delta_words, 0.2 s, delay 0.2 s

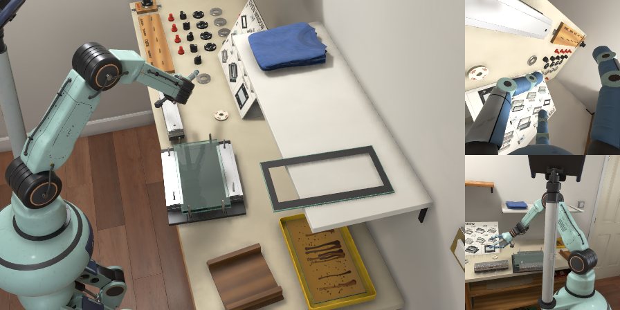R -233 1300 1551, -13 61 78, -11 -79 60, 99, tips 0 -8 147, 71 41 146, -71 41 147. Base. Camera 1491, -2 73 68, 100 3 0

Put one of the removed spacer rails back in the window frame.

R right 0 open 1t500500501i499500500m500500500 B500522500
